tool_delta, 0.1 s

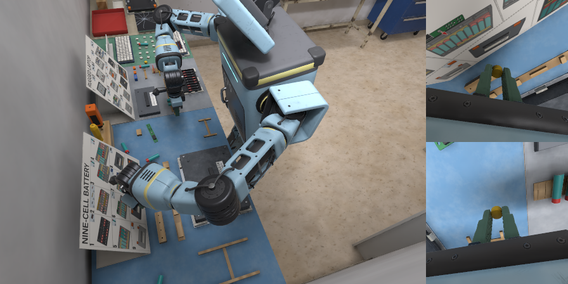R -141 896 836, 0 100 0, -30 0 95, 19. L -222 884 354, 0 100 1, 51 -1 86, 19. Base. Camera 988, 4 81 59, 100 -5 0

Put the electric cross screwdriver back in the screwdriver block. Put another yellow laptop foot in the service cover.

R500433499500500500481 L500500501500500500481 B500500500
